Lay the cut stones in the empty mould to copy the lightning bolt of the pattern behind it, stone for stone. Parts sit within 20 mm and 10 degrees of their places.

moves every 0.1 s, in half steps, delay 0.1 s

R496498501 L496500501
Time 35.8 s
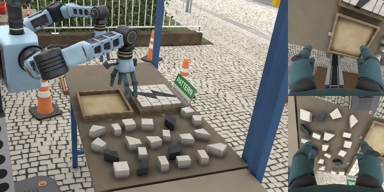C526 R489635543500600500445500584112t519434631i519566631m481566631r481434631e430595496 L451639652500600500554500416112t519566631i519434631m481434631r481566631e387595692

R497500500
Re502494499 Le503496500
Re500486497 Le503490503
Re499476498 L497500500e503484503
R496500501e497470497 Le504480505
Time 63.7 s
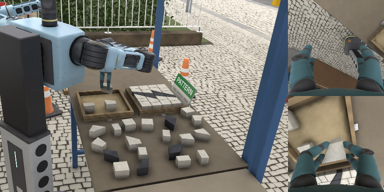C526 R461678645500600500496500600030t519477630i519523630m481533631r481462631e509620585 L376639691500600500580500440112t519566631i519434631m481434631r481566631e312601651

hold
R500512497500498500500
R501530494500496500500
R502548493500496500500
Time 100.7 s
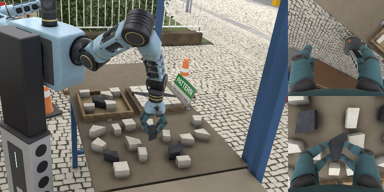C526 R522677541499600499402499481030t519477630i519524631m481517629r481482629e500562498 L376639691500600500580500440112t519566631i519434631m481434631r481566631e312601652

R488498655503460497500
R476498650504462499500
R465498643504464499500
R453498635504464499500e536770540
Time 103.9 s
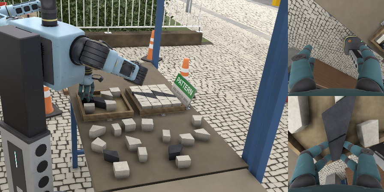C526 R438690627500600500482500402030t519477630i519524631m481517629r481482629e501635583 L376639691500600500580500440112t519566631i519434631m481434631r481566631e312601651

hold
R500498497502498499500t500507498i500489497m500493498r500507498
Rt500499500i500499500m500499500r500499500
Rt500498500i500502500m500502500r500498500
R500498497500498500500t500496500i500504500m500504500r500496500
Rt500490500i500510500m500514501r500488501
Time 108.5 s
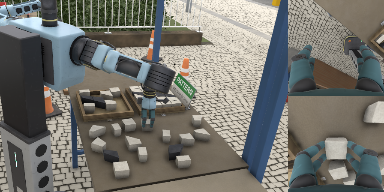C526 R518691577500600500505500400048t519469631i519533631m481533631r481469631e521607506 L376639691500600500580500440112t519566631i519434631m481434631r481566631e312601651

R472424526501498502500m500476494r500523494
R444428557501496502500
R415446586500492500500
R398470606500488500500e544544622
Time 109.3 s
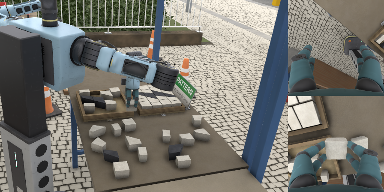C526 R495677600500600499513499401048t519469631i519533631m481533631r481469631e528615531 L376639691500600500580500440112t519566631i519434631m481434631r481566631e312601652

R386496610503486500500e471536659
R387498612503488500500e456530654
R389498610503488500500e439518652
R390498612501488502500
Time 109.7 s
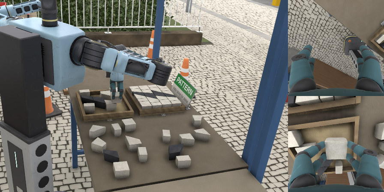C526 R473677621501600499521499402048t519469631i519533631m481533631r481469631e520623566 L376639691500600500580500440112t519566631i519434631m481434631r481566631e312601651

R389498610501488502500
R389498610503488500500
R397500604504488502500
R427500571
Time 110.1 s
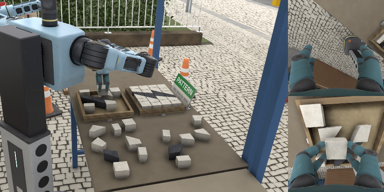C526 R453677641501600499528499404048t519469631i519533631m481533631r481469631e503623588 L376639691500600500580500440112t519566631i519434631m481434631r481566631e312601651

R464498535
hold
hold
hold
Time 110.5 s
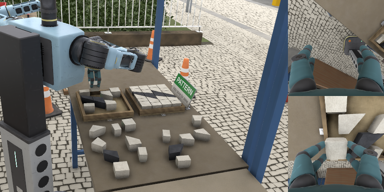C526 R445677647500600500531500405048t519469631i519533631m481533631r481469631e499623592 L376639691500600500580500440112t519566631i519434631m481434631r481566631e312601651

hold
hold
hold
R503498497
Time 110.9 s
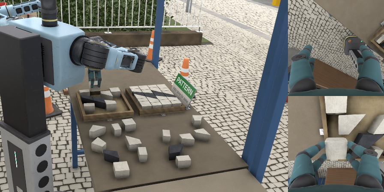C526 R446677648500600500531500405048t519469631i519533631m481533631r481469631e499623592 L376639691500600500580500440112t519566631i519434631m481434631r481566631e312601651

hold
hold
hold
hold
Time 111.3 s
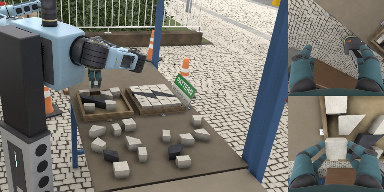C526 R446677648500600500531500405048t519469631i519533631m481533631r481469631e499623592 L376639691500600500580500440112t519566631i519434631m481434631r481566631e312601651

R500512497
R500528497
R500546497
R499554496
R499546496
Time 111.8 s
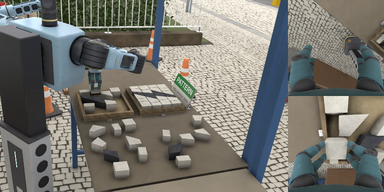C526 R446683648500600500531500405048t519469631i519533631m481533631r481469631e498626591 L376639691500600500580500440112t519566631i519434631m481434631r481566631e312601651

R500532497
R500514497
R500504497
hold
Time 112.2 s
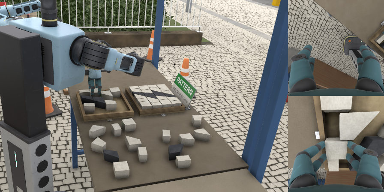C526 R446689648500600500531500405048t519469631i519533631m481533631r481469631e497627591 L376639691500600500580500440112t519566631i519434631m481434631r481566631e312601651

hold
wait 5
R500498497499498498500t500507499i500487498m500487498r500512498
Rt500501500i500500499m500501500r500501500
R499498496500498500500t500498500i500502500m500502500r500498500
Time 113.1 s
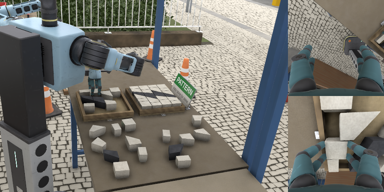C526 R446689648500600500532500405049t519468631i519534631m481534631r481468631e497627591 L376639691500600500580500440112t519566631i519434631m481434631r481566631e312601651

R499492496t500496500i500504500m500504500r500496500
R500470497t500492500i500507500m500507500r500491500
R508448491500496500500t500492500
R536452459500486500500t500495500i500504500m500503500r500495500
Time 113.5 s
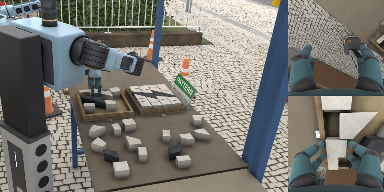C526 R446685647500600500532500405063t519461631i519540631m481540631r481461631e498626591 L376639691500600500580500440112t519566631i519434631m481434631r481566631e312601651

R570472424500474500500i500501500m500501500
R595490398500466500500
R604498388499462498500
R604500385499460498500
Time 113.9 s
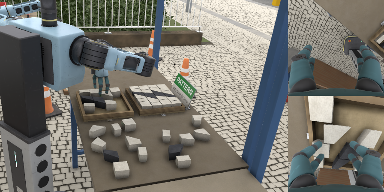C526 R460681633500600501549501413065t519459631i519541631m481541631r481460631e513623577 L376639691500600500580500440112t519566631i519434631m481434631r481566631e312601651

R603502386497458500500
R603500386497458500500
R603500386497458500500
R604500385497458500500
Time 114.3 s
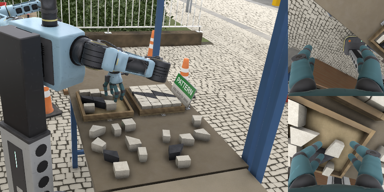C526 R479681615500600501569501427065t519459631i519541631m481541631r481460631e526619554 L376639691500600500580499440112t519566631i519434631m481434631r481566631e312601651

R604500385497458500500
R604500385497458500500
R603500386499458498500
R603500386499458498500
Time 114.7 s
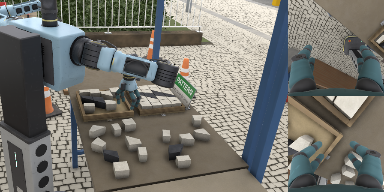C526 R498681596500600501585501447065t519459631i519541631m481541631r481460631e528612527 L376639691500600500580500440112t519566631i519434631m481434631r481566631e312601651

R603500386499458498500
R603500386497458500500
R604502388497458500500
R604506388499458498500
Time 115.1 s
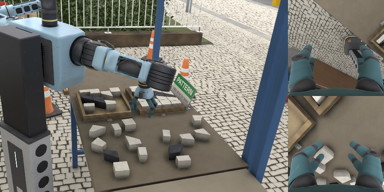C526 R514681579500600501595500467065t519459631i519541631m481541631r481460631e523606508 L376639691500600500580500440112t519566631i519434631m481434631r481566631e312601651

R603512389499458498500
R601520387499458498500
R597524394499460498500e463484458
R568520425499472498500
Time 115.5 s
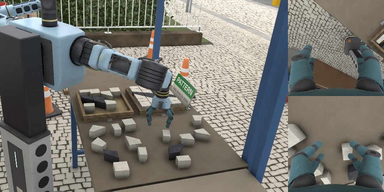C526 R535685558499600500600501495065t519459631i519541631m481541631r481459631e512599492 L376639691500600500580500440112t519566631i519434631m481434631r481566631e312601652

R535510461
hold
hold
hold
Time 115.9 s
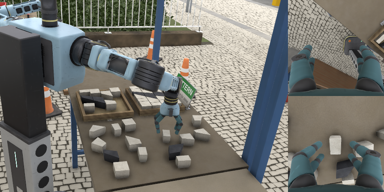C526 R540686554500600500600500501065t519459631i519541631m481541631r481459631e511598491 L376639691500600500580500440112t519566631i519434631m481434631r481566631e312601652

hold
hold
R497500500
R497500503
hold
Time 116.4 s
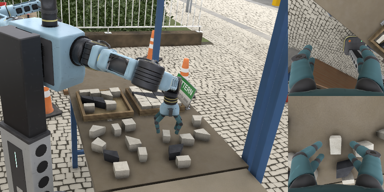C526 R540686554500600500600500501065t519459631i519541631m481541631r481459631e511599491 L376639691500600500580500440112t519566631i519434631m481434631r481566631e312601652

hold
hold
hold
R497516497t500512500i500488500m500488500r500512500
R497532497
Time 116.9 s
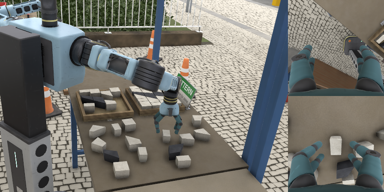C526 R540687554500600500600500501061t519462631i519539631m481539631r481462631e511599491 L376639691500600500580500440112t519566631i519434631m481434631r481566631e312601652

R499530498t500512500i500488500m500488500r500512500
R499516498t500512500i500488500m500488500r500512500
Rt500512500i500488500m500488500r500513500
Rt500501499i500497499m500497499r500503499
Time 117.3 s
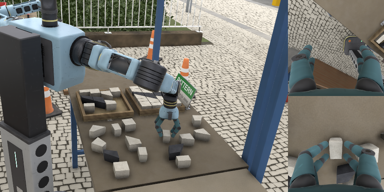C526 R540691554500600500600500501030t519478631i519524631m481524631r481477632e512599493 L376639691500600500580500440112t519566631i519434631m481434631r481566631e312601652

Rt500504498i500492497m500491497r500508497
R499498498t500510497i500483494m500483494r500516494
R499486498t500514495i500478492m500478491r500522491
R497470503m500479492r500521492
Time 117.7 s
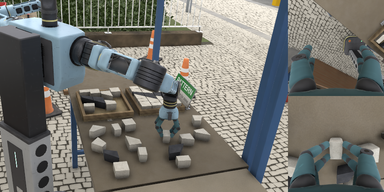C526 R539690554500600500600500501027t519479630i519522630m481522630r481478631e512599492 L376639691500600500580500440112t519566631i519434631m481434631r481566631e312601652

R484444516
R470424536t500512496
R445430569500514500500
R424448599500530500500
